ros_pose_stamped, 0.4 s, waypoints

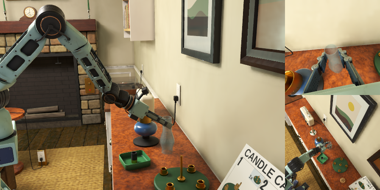R 695 -98 141, 82 -12 -56, -13 -99 3, 40. Camera 145 -1065 542, 40 88 -24, 91 -42 -3
pose: {position: {x: 0.6948, y: -0.0977, z: 0.1405}, orientation: {x: 0.881, y: -0.050, z: 0.468, w: 0.043}}
gripper: {position: 0.0398}

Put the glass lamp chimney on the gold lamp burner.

pose: {position: {x: 0.6891, y: -0.0691, z: 0.2720}, orientation: {x: 0.880, y: -0.020, z: 0.474, w: 0.026}}
gripper: {position: 0.0275}
